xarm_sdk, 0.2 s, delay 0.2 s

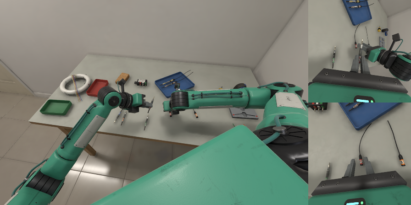R 485 -321 862, 43 -16 -89, -34 -94 0, 28. L 490 -186 961, 0 -76 -65, -52 -56 65, 7. Camera 124 -36 1463, 57 -28 -77, -44 -90 0
right.set_servo_cartesian([484.5, -320.6, 862.0, 179.8, -27.5, -19.5])
right.set_gripper_position(217)
left.set_servo_cartesian([490.0, -186.3, 961.1, 135.3, -22.9, -21.8])
left.set_gripper_position(56)

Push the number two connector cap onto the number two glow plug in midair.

right.set_servo_cartesian([486.4, -321.0, 854.5, 179.8, -27.5, -19.5])
left.set_servo_cartesian([489.7, -187.4, 960.7, 135.4, -22.9, -21.8])
left.set_gripper_position(0)
